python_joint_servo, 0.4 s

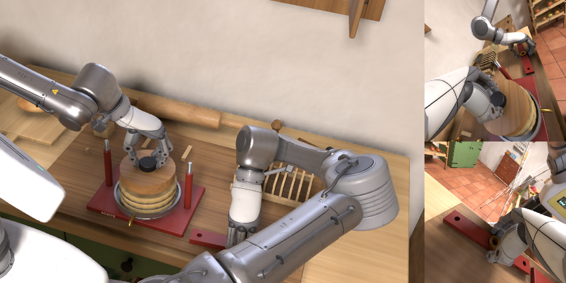R joints 91 59 -107 88 -56 94 29, 510 -264 35, 0 0 -100, -99 -13 0, 43, tips 14 22 134, 25 80 135, 7 81 135, -11 81 131. L joints 100 56 -93 125 77 -39 38, 567 7 140, -1 0 -100, -49 87 0, 33, tips 15 -27 134, 26 -77 136, 6 -76 135, -11 -70 131. Torso joints 654. Base. Camera -257 -379 929, 75 21 -62, 33 -94 7
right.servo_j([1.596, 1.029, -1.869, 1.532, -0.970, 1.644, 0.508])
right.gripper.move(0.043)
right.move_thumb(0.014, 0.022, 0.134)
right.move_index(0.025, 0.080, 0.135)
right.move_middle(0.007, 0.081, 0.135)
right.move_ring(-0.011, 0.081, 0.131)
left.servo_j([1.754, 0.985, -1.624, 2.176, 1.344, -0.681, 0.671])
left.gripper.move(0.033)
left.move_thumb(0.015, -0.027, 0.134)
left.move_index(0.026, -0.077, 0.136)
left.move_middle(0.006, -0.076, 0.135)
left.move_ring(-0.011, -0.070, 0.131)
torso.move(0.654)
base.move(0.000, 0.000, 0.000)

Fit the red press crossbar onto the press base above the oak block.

right.servo_j([1.586, 1.025, -1.869, 1.529, -0.977, 1.632, 0.506])
right.gripper.move(0.028)
right.move_thumb(0.015, 0.029, 0.134)
right.move_index(0.025, 0.072, 0.135)
right.move_middle(0.006, 0.074, 0.135)
right.move_ring(-0.011, 0.072, 0.131)
left.servo_j([1.747, 0.987, -1.625, 2.173, 1.342, -0.678, 0.663])
left.gripper.move(0.018)
left.move_thumb(0.016, -0.059, 0.122)
left.move_index(0.023, -0.056, 0.130)
left.move_middle(0.006, -0.065, 0.131)
